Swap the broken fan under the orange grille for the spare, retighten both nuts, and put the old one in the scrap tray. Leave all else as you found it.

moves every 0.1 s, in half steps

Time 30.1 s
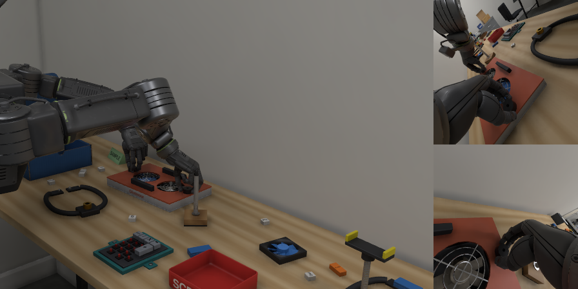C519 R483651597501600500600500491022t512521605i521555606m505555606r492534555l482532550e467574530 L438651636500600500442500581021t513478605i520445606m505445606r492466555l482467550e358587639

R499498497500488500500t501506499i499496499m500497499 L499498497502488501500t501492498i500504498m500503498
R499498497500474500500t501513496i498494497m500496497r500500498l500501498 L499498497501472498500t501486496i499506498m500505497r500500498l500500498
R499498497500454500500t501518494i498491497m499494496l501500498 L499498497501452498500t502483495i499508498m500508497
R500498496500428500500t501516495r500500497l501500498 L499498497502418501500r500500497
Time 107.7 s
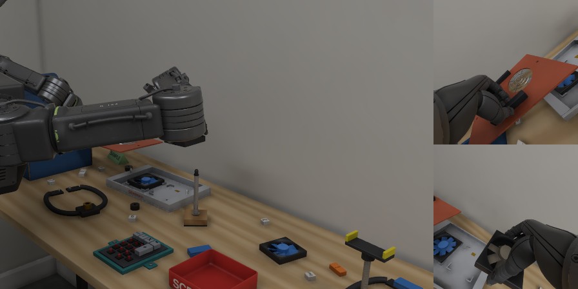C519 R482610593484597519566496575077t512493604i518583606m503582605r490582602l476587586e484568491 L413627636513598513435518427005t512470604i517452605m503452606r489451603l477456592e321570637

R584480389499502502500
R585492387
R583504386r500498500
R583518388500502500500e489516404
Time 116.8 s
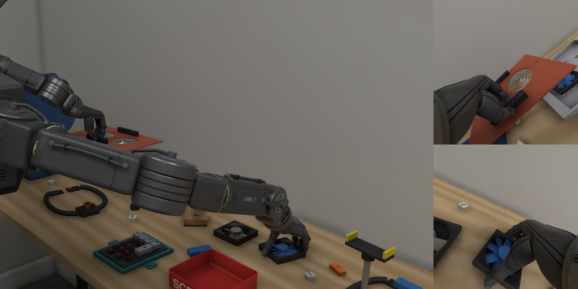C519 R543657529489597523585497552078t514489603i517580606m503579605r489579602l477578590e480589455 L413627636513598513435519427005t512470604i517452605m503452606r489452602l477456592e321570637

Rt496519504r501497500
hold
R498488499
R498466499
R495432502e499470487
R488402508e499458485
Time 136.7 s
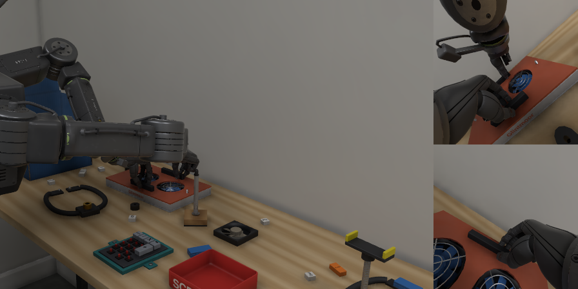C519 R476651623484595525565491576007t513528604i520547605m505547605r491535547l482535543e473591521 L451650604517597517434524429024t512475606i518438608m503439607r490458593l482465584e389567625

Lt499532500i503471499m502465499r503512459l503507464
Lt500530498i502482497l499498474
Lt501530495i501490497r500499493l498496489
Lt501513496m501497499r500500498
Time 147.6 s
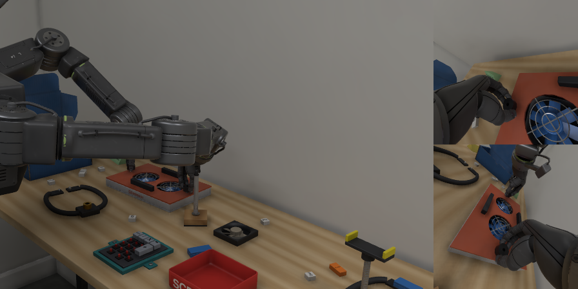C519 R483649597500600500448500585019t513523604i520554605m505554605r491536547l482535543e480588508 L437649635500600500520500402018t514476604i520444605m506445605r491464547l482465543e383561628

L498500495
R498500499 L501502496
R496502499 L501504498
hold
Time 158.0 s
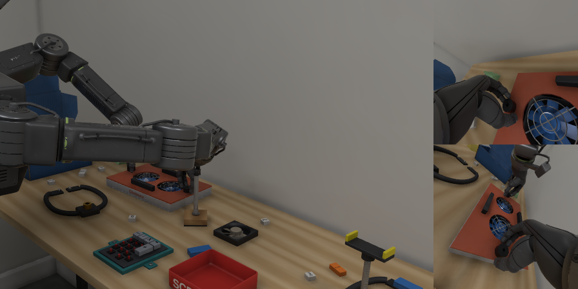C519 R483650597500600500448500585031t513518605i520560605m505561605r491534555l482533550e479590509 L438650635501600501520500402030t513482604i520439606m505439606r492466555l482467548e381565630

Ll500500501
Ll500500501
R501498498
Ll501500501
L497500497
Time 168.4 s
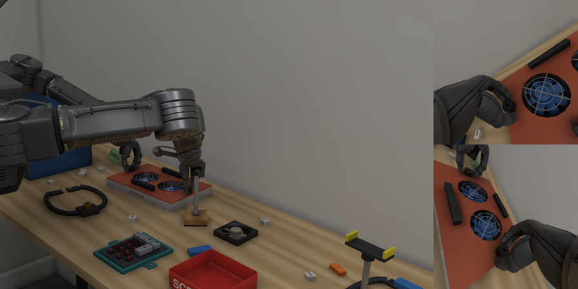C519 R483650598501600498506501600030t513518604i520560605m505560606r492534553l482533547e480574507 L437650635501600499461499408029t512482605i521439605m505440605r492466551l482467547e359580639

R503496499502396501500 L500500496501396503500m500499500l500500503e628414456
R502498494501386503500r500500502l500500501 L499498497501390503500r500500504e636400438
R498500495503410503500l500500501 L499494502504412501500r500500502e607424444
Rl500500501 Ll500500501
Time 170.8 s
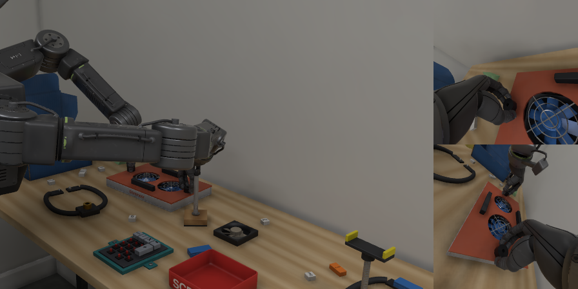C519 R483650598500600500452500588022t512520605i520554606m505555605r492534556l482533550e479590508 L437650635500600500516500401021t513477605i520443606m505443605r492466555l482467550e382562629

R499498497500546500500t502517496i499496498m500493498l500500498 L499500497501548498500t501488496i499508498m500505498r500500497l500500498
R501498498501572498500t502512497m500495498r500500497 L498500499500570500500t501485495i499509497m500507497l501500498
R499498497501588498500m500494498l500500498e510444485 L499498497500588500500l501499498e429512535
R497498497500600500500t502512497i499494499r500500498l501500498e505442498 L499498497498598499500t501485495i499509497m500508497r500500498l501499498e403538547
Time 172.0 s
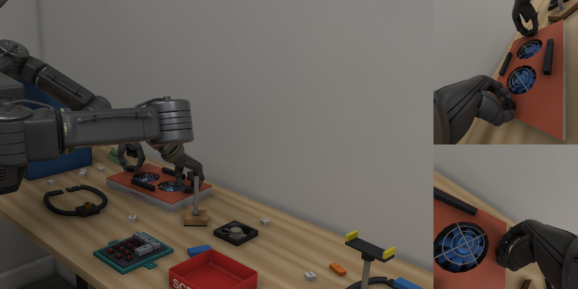C519 R484650598500600500591500542019t511523604i520554605m505555605r492533549l482533544e476580517 L437650635499600499401499489018t512475604i520445605m505444605r492466549l482466544e349571640

R496498499498590499500e448476583 L503496499501586498500e490552503
R496498499498578499500e449476575 L501496498501574498500e494572504
R496498499498550499500 L500496496499550497500i498508498m499506498r499499499
R496498499500524500500i498493498m500491497r499501499l500501500 L500496496
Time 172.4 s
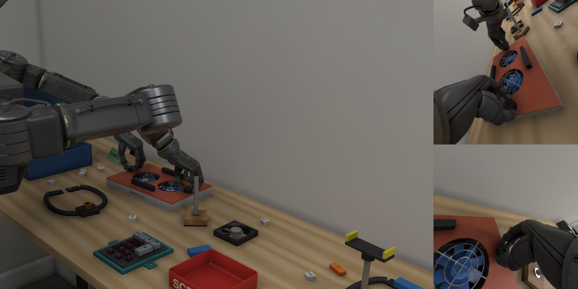C519 R484650598500600500600500498019t512524604i520554605m505555605r492534548l482534543e469576528 L437650635499600500405499532018t514476605i520445605m505445605r492465547l482465543e347579641

hold
Lt500486495i499507498m500505498r500499500
R497498497499502502500 Lt500484495i499508498
hold
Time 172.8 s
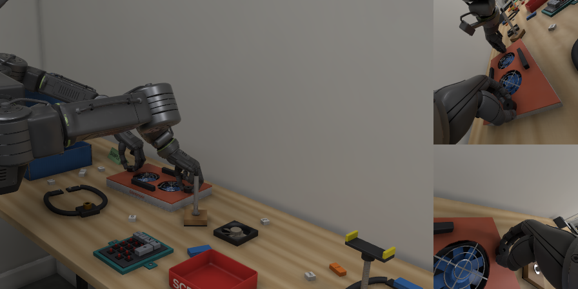C519 R484650598501600500600499495019t512524604i519554605m505555606r491535548l482535543e468576529 L437650635500600500406500535019t514476604i520445605m504445605r491464547l482465543e347580641

hold
R499498497499498502500t502509498i500495499m500494498e497496503 L500498496501498498500t500490497i500505499m500503499
R499498497499492502500t500501500i500499500m500499500e497488503 L500498494501492498500t500498500i500501500m500501500
R498498499500470500500t500499500i500501500m500501500 L500498494500472500500t500501500i500499500m500499500
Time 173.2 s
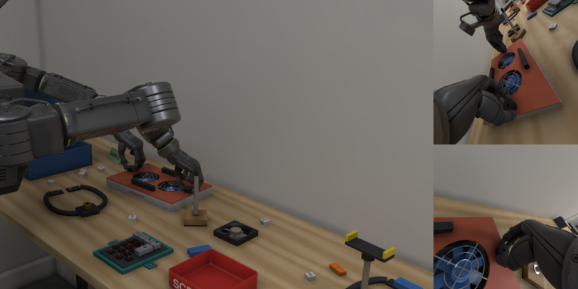C519 R484650598500600500600500496020t512523604i520555605m504555606r491535548l482535543e468575529 L437650635500600500406500534020t513477605i520445605m504445605r492464547l482465543e347580641

R499498497500446500500t500499500i499502500m500502500 L498498495501446503500t500501500i500498500m500498500
R499500497500424500500t500498500i500502500m500502500 L498500493499424502500t501501500i500497500m500498500
R500500496499410502500t500497500i500502500m500502500e546506430 L498498493500412500500t501502500i500497500m500497500e489516500
R501498498500398500500t500496500i500503500m500503500 L500498496501400498500t501503500i500497500m500497500
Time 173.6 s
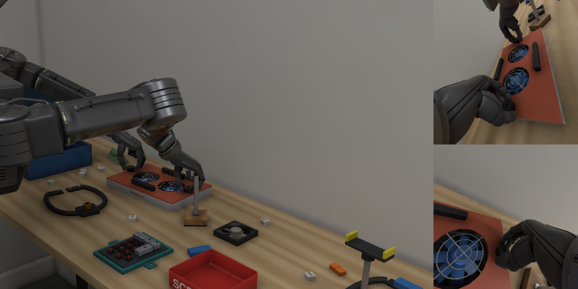C519 R484650598500600499594500533025t512521605i520557606m504558606r491535548l482535543e473572522 L437650634499600500400499498024t513479605i520442605m504442605r492464547l482465543e346577641

R501498498502386501500i500503500m500504500r500500501l500500501 L500496500501386498500m500497500
R501496498502378501500m500502500r500498502l500498502 L504494501503378497500
R500500494501378503500m501501499r500499505l501497503 L503496499501380496500t500501500e564518494
R500500494501382503500r500500504l500499503 L503498499503384499500t499501500m500501500r500500503l500501501e580504492
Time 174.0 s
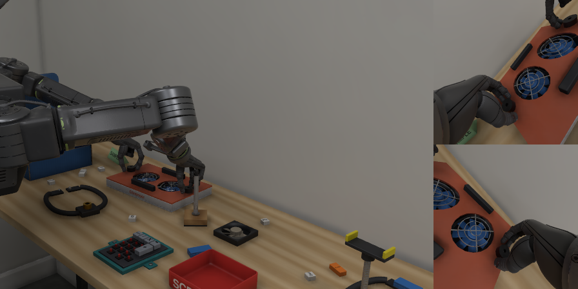C519 R483650598500600499560501580031t512518604i520560606m504561606r491534549l481534544e479573510 L437650634499600499418499443029t514481605i520440605m504439605r492464547l482465543e349583640

R503498497502392501500r500500503l500500503 L501498498502394501500m501501500r500501503l500502505e592482488
R504496501504402500500r500500502l500500502 L501500498502400501500r500502506l500501503e601462482
R502496501504402501500r500500502e507596481 L500500496499402502500l500501502e616424469
R503496499502390501500l501500501 L499498497501392503500r500500503l501501502e635396448
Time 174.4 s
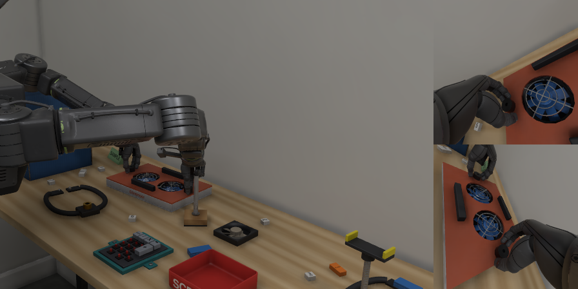C519 R484650598500600498501502600031t512518604i520560606m505561605r491534553l481533548e481578506 L438650634501600499466500406029t513482605i520440605m505440605r492466552l482467546e365578638

R500498496503392503500r500500502l501500501 L497496501501396503500r500500502e628402439
R498498495506424502500l501500501 L499492504504426501500r500500502l501501502
Rl500500501 Le545470472
Rl500500501 Ll500500501
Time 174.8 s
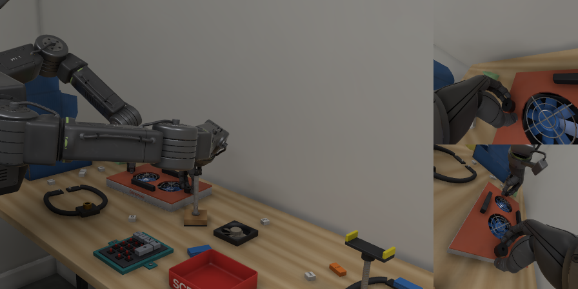C519 R484650597499600500450500586031t512518604i520560606m505561605r491534555l482533549e479590509 L438650634501600500518500402030t513482605i520440606m505439605r492466555l482468548e381566630

hold
hold
R498500499t501505500i500495500m500496500 L498500499499502502500t500495500i500505500m500504500l500499501
R498500499498502499500i500494500m500495500 Li500506500m500505500e507490494
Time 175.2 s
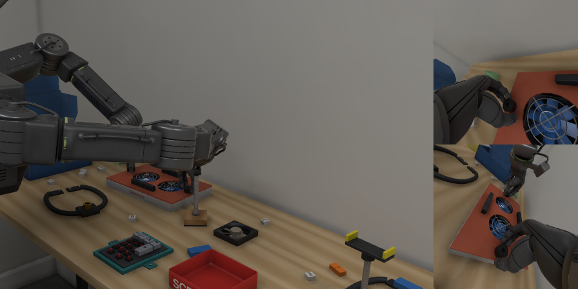C519 R484650598500600500448499585029t512518605i520559606m505561605r491534555l482533550e479590509 L438650635500600500520500402028t513481605i520441606m505440605r492466555l482468549e381565630

R496500499498504499500t500505500i500494500 L498500499499504502500t500495500i500506500m500505500
R498498499498506499500t500499500i500494500m500495500 L498498499500506500500t500495500i500501500m500499500e510484491
R499498497500508500500i500494500m500495500 L499498497500508500500t500499500i499502500m500501500
R499498497500512500500i500499499m500495500 L499498497500512500500t500494498i499505498m500504498
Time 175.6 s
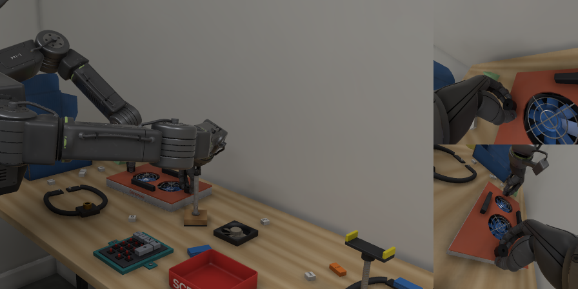C519 R484650598500600499450500586022t512520605i520554606m505555605r491534555l482533550e479590509 L438650635500600500518500402021t513477605i520443606m505442605r492466555l482467550e382562629

R499498497500528500500t500501500m500497500 L499498497500526500500t501488497i499509498m500507498r500500497l500500498
R499498497501546498500t501507499i499494499m500498499 L499498497500546500500t501487496l501500498
R499498497501568498500t501514497i499491498m500495497r500500497l500500498 L499498497500568500500i499509498m500506498
R499498497501584498500t502513497l501500498 L499498497500584500500t501487496r500500498l501500498e434510533
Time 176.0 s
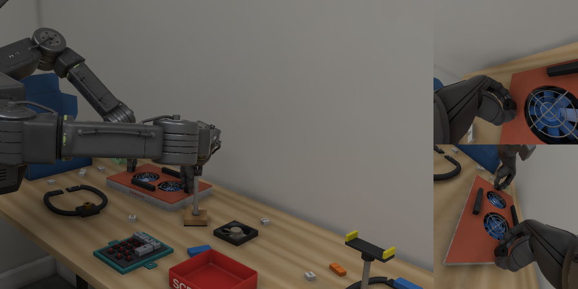C519 R484650598500600499472501596020t512521605i520553606m505553605r491534555l482533549e481586506 L437650635500600500494500400019t513476604i520445606m505444605r492466553l483467548e378561630

R497498497500594500500t502514496i498490497m499494497 L499498497500592500500m500507498r500500498e413536544
R497498497501598503500t503515496i498490497m499493498r500500498l501501498e498452510 L499498497498596499500t501487496r500500498l500500498e394554548
R495498496501600503500t503516496r500500498 L498498499499596497500t501486496r500500498l500500498e393564541
R496498499502608501500r500500498l500500498 L498498499499604497500t501485495i498509497r500500498e394562531
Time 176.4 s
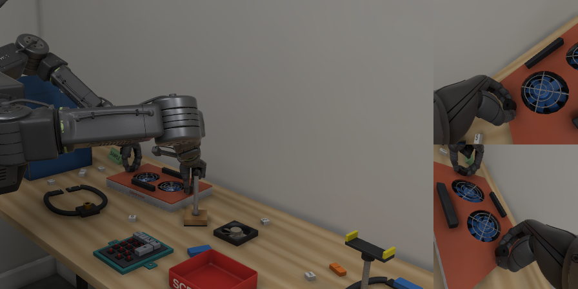C519 R484650597500600499526502596019t511521604i520552606m505553605r492534552l482534547e481576506 L438650635499600499443499418019t513476604i520445606m506444605r492466550l482467546e362568638

R498498499501618498500m500493497r500500498l500500498 L498498499501614498500r500500498l500500498e409542519
R497498501501620498500 L496498499501616498500r500499498l500499498e430520510
R498498499501616498500t505516496r500500498l500500498 L496498499501612498500
R496498499501608498500 L498498499501602498500e492484499
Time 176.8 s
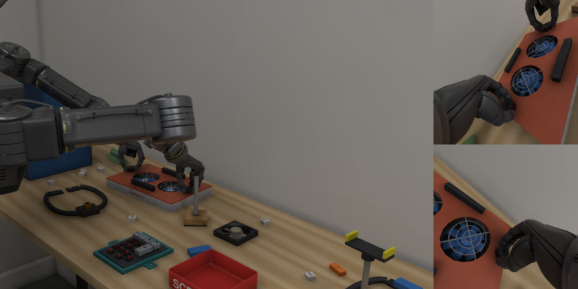C519 R484650597499600499581501559019t510521604i520552606m505553605r492534550l482534545e478578514 L437650635499600500404499471018t512476604i520445605m506444605r492465548l482466543e349572640

R496498499501600498500e457504576 L500498500501594498500e496506500
R496498499498594499500r500501498l500501499e448484583 L502498501501588498500r499499499l500499499e497544503
R496498500498584499500e444474581 L501496498501580498500e494570504
R496498500498558499500 L501496498499558497500
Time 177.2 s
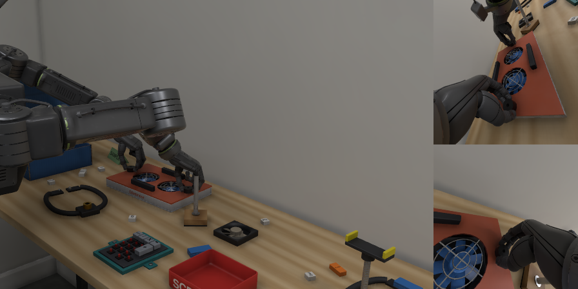C519 R484650597500600500600500508019t511521604i520552606m505553605r492535548l482534543e471576526 L437650635499600501403499522019t513477604i520445605m506445605r491465547l482465543e347576641

hold
hold
Rt506515496i498489496r500501500l500501500
R495498496499502502500
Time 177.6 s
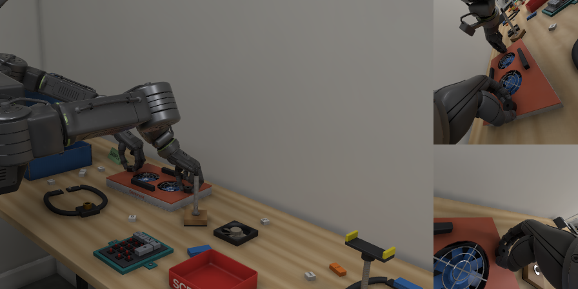C519 R484650598501600500600499495019t511522604i520552606m505553605r492535547l482535543e468575529 L437650635500600500406500535019t513477604i520446605m506445605r491464547l482465542e347580641

hold
hold
R496498499499498502500t503511497i498492497m500495498e493492506 Lt501489497i500505499m500504499
R496498499499492502500t501503499i499498499m500499499e496490505 L498496495500494500500t500497500i500501500m500501500
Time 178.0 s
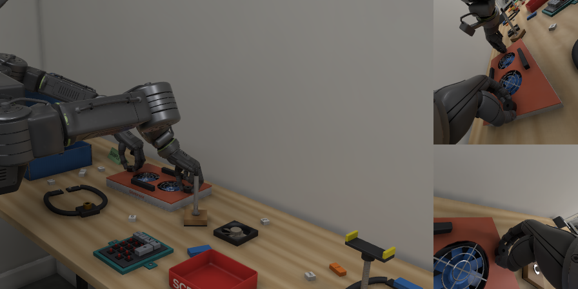C519 R484650598501600500600499494019t512522604i520552606m505553605r492536547l481535543e468575529 L437650635500600500406500535019t513477604i520446605m506445605r491464547l482465542e347580641

R496498499499472502500t500499500i500501500m500501500e505482491 L498498495502470501500t500501500i500499500m500499500
R496498499501446503500t500499500i500501500m500501500 L498498495501444503500t500501500i499498500m500498500
R497498497501422503500t500498500i500501500m500502500e539494446 L498500493501424503500t500501500i500498500m500498500e494488498
R497498497502408501500t500497500i500502500m500502500e550514429 L498498493500412500500t500502500i500497500m500498500e489518500
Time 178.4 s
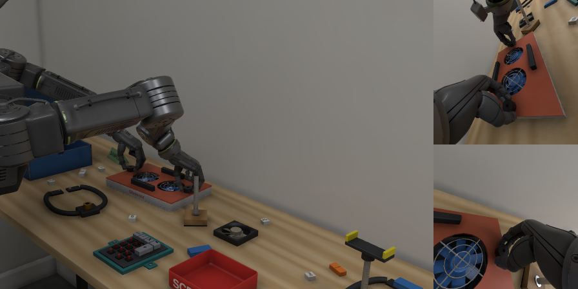C519 R484650598500600500598500520023t512520604i520555606m505556605r492536547l481535543e471572525 L437650635499600500401499511023t512479605i520444605m506443605r491464547l482465542e346577641

R497500497500398500500t500495500i500507500m500506500r500500501l500500501 L500498496500400500500t500503500i500497500m500497500
R499500497500386500500t500497500i500508499l500499503 L500496500501386498500m500497500
R499500497502380501500t500499500i500505499m500503500r500499505l501498505e532492433 L502496501503380497500m500498499
R500500496501382503500t500501500i500501500r500499503l500499503 L503496499503382497500e562516495
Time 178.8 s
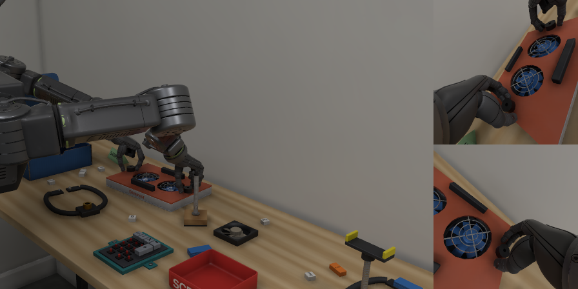C519 R483650598500600499573501568033t512516604i520562606m505561605r492535548l481535545e478573513 L437650635498600499409498459029t512482605i520441606m506439606r491464547l482465542e347583641

R500498496501388503500i500499500l501498503 L503496499503388499500i500499500
R503496497502396501500r500500502l501499502 L501496498503396499500r500502502l500501501e592484488
R502494501504402501500l501499502e513562471 L499500497502402501500i500499500r500501505l500502504e598464483
R504494501504402501500e511610472 L500500496501402503500r500501504l500501503e616422471
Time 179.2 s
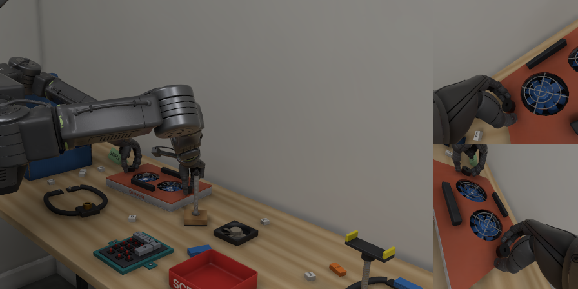C519 R483650598500600498509502600031t512517604i520561605m505561605r492534553l482533549e480574508 L437650635500600499459500409030t512482605i520440606m506439605r491466549l482466544e360582639

R501498498502392501500r500500502l500500501 L499498497501394503500l501501505e637394449
R500500494504390501500 L500496500501394503500r500500502e633396437
R498500495504420501500 L499492504504422501500m500501501l501500503
R494498498504458501500r500499501 L497492503r500500502
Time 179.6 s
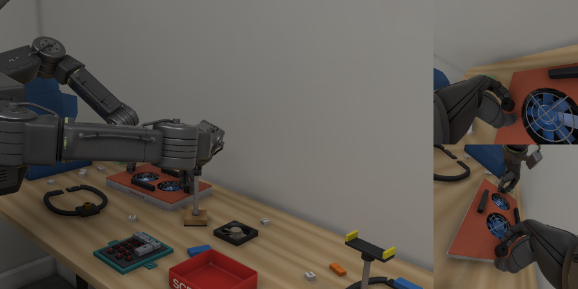C519 R484650598500600499452500588031t512517604i520561605m505561605r492534554l482533550e479590508 L438650634500600500515500401031t512482605i520439606m506438605r491466553l482467548e379566631

Lr500500502l500500501
hold
R498498499500500500500
Lr500500501
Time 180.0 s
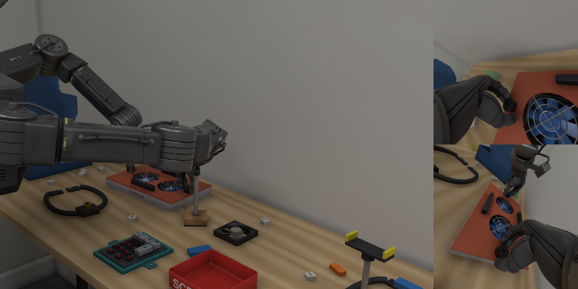C519 R483650598500600500447500585031t512517604i520561605m505561605r492534555l482533550e479591509 L437650635500600500520500402030t512482605i520439606m506439606r491466554l482467549e381565630

hold
R499498497t500504500i500496500m501496500 Lt500496500i500505500m500505500e506494496
R499498497500502500500t500505500i500495500m501495500 L498498499500502500500t500495500i500506500m500506500
R499498497500504500500i500495500m500495500 L498498499500504500500t500495500i500506500m500506500l500500501e509488493
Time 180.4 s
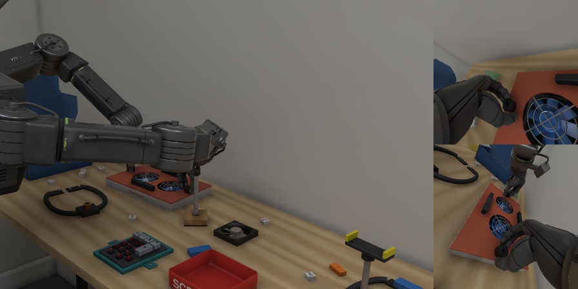C519 R483650598499600500448500585026t512520604i520558605m506558606r492533555l482533550e479591509 L437650635500600500520500402025t512479605i520442606m506442606r491466555l482467549e381565630

R499498497500506500500t500504500i500495500m500494500 Lt500495500i500501500m500501499e507484492
R499498497501506498500t500499500i500495500m500494500 L499500497500506500500t500496500
R499498497501508498500i500495500m500499500 L501500496500508500500t500497499i500504499m500504499l501500500
R499500497500514500500t501505499i499498499m500497498 L499500497500514500500t501492498i499508498m499508498r500500499l501500498
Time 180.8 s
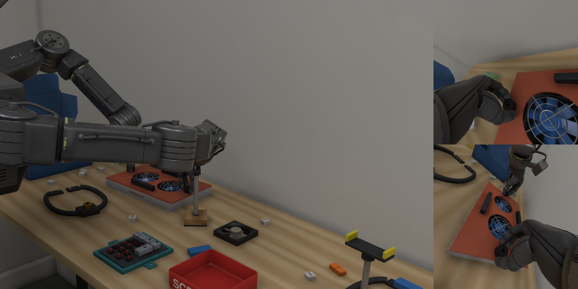C519 R483650598500600500451500587022t512520605i521554606m506554606r492533555l482533550e479590508 L437650635500600500517500401021t513476605i520443606m506442606r491466555l482467550e382562629

R499500497500530500500t501511497i499496498m499494497r500501499l500500499 L499498497500530500500t501487496i499511497m499511497r500500497
R499500497498552499500t502516496i498494498m499492497r500500497l500500498 L499498497500552500500t501485495l501500498
R499498497498576499500t501512497i499495498m500494498l501500498 L499498497500574500500l501500498
R499498497500592500500m500494498l501500498 L499498497498592499500r500500498l501500498e426516537
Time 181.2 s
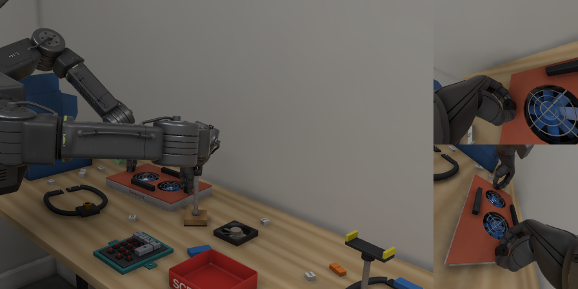C519 R483650598500600499475501597019t512522604i520554605m505554605r492534553l482533548e481586505 L437650635500600500492500400018t513476604i520445606m505444606r491466553l483467548e377561631

R498498495500600500500t501513497i499493498r500500498l501501498e505456493 L500498496498600499500r500500498l500500498e399538548
R495498496502606501500t501514496m500493497r500500498l500500498e499490497 L499498497498604499500r500500498l500500498e384562548
R496498499502612501500t502516496i499492498m500492497r500500498l500500498 L499498497501608498500e380572541
R497498501503620499500t503515496i499493498r500500498l500500498 L498498499501616498500r500500498l500500498
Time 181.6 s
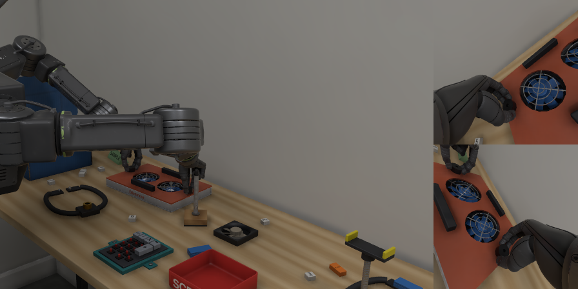C519 R483650597500600498534502594019t510522604i520553605m505554605r492533551l483533546e482581504 L438650635499600499436499423018t512476604i520445605m505445606r492466550l482467546e360569639

R499498502503624499500r500500498e478516554 L498498499501618498500e418534514
R498498499501620498500r500501498l500501498e470508568 L498498499501614498500
R498498499501612498500e464490578 L499498497498606499500r500499498l500499499e480490501
R496498499498602499500e456472588 L498498499501598498500e494492500
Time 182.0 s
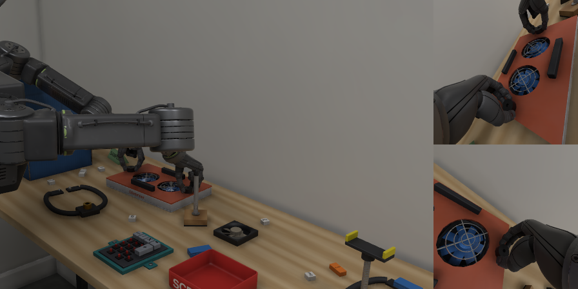C519 R484650597499600500586501551019t510522604i520553605m506554605r492534548l482534544e478582514 L437650635498600500402498479018t512476604i520445605m505445606r492466549l482467544e349571640

R496498499498596499500e449462590 L500498500501590498500e493530502
R496498499498590499500t505516496m499491496r499501499l500501499e444464588 L502496501501586496500e492562505
R496496499498570499500e451474569 L501496498499568497500
hold
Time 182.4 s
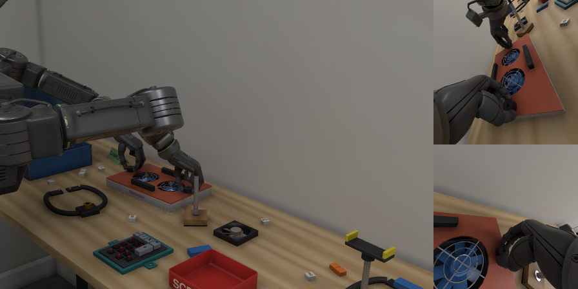C519 R484650597500600500600500501019t511523604i520553605m505554605r492535548l482535543e470576527 L437650635499600500404499528018t513477604i520446605m505446605r492465548l482466543e347578641

R496498499500516500500
hold
Lm501506498r500499499l500499499
Rt503513496m500492497r500501500 Lt501486496i499507498r500499500
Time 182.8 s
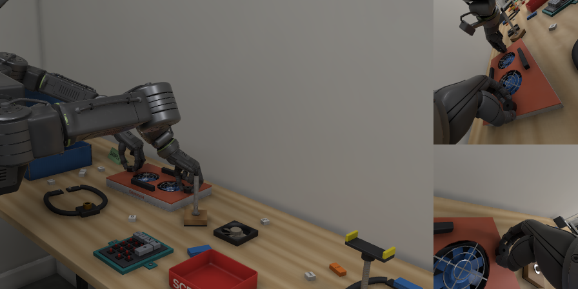C519 R484650598500600500600500495019t512523604i520553605m505554605r491535547l482535543e468575529 L437650635500600500406500535018t513477604i520446605m505446605r492465548l482466543e347580641

Rt501506499i499497499m500496499 Lt500494498i499503499m500503499
R499498497499498502500t500499500i500501500m500501500r500499500e495496507 L498498495500498500500t501500500i500499500m499500500r500501500l500501501
R499498497499480502500t500499500r500499500e504488495 L498498495502480501500t500501500m499499500r500501500
R499498497499454502500t500498500i500501500m500501500 L498498495502454501500t501501500i500498500m500498500e496480500
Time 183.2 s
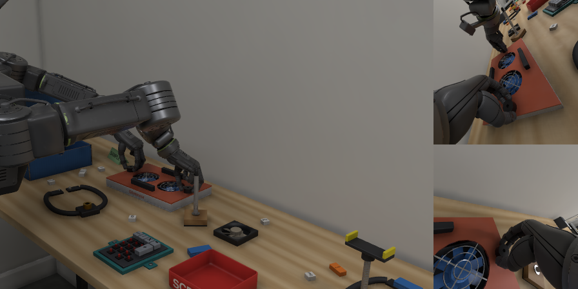C519 R484650598500600500600500497022t511521604i520555605m505556606r492535547l482535543e468574529 L437650635500600500405500533021t512479604i520445605m505444606r492465547l481466543e347579641

R497498497500428500500t500498500i500502500m500502500 L498498495502428501500t501502500i500498500m500498500e491488501
R498500495500412500500t500496500i500504500m500504500e543500437 L498498493500414500500t500504500i500496500m500497500e485518499
R499498497500400500500t501497500i500505500m500505499r500499503l500499501e547510426 L500498496500404500500t500503500m500496499
R499498497501390503500l500498504 L501498498501390498500
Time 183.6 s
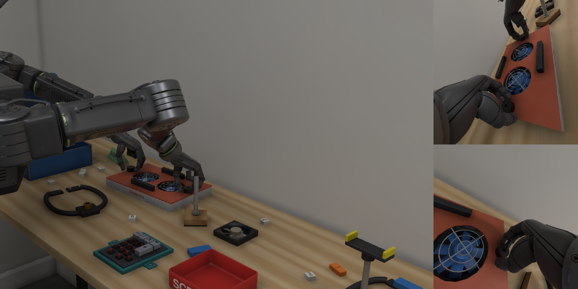C519 R483650598500600499593500536027t511519604i520558605m505559606r492535547l482535543e474573520 L437650634498600500400498495027t513481604i520442605m505441606r492466547l481466544e345580641

R501498498501380503500t501500500m501501500r500501504 L502498501501380496500
R500498496501378503500r500500505e526494441 L504496500501378496500e555520495
R500498496502380501500l501500504 L503496499503382497500i500499500r500500502l501500501
R501498496502390501500r500499503 L501496498502392501500r500501503l501501503e590490489
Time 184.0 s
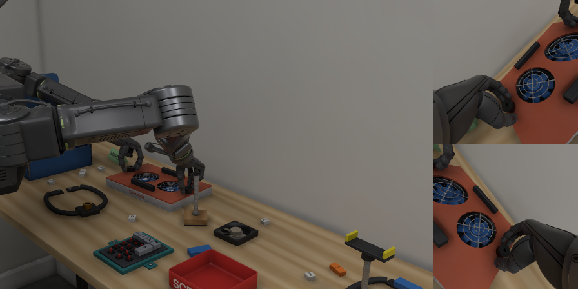C519 R483650597500600498541502591030t512518604i520560605m506561605r492534554l482533547e480572509 L437650635500600499431499427030t513482604i520440605m505439605r492466548l481466544e351584640

R504496501504400501500l500500502e512550473 L499500497502400501500r500499504e596468485
R503496503504404501500r500500501l500500501e509594476 L501500498499404502500r500500505l500501505e612430474
R503498499502394501500 L499500497501396503500e633398454
R500500494504388501500 L500496500501390503500r500501503l500500502e636394438
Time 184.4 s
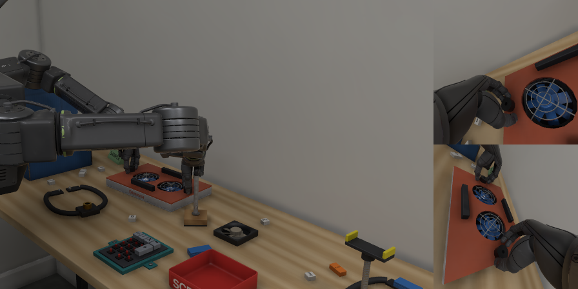C519 R483650598500600498484502599030t512518604i520561605m506561605r492534555l482533550e481583506 L438651634501600498483499402030t513482604i520440605m505439605r492466553l482468549e369575637

R498498495506414502500 L497492503504416501500r500500502l500500501e604426445
R494498498506450502500 L497492503504452501500e555464467
R496498499502482501500 Le523486485
hold
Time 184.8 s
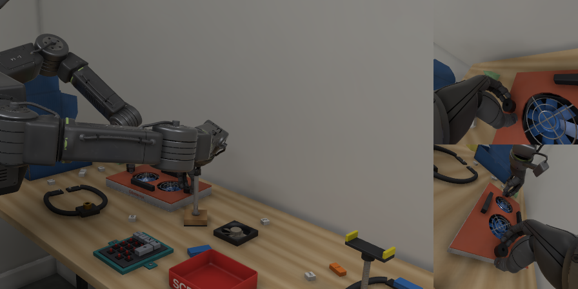C519 R484650598499600500448499586030t512518604i520561605m506561605r492534555l482533550e479591509 L438650635501600500519500402031t513482604i520440605m505438605r492466555l482468550e381565630

hold
hold
hold
R498498499
